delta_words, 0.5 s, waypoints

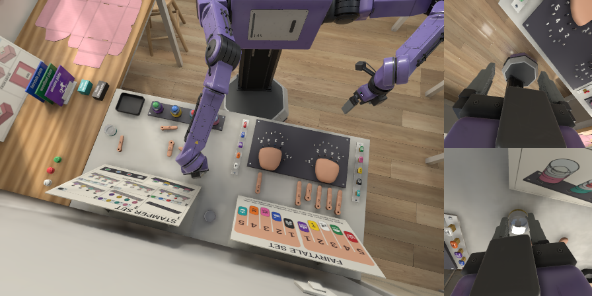R -122 960 194, 0 100 1, -99 0 -16, 42. L 480 819 410, 0 100 0, -93 0 -38, 94. Base. Camera 984, -2 96 29, 100 3 0

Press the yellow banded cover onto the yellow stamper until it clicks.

R left 31 up 45 away 77 tipaway 0 close 10 L right 0 B500500500
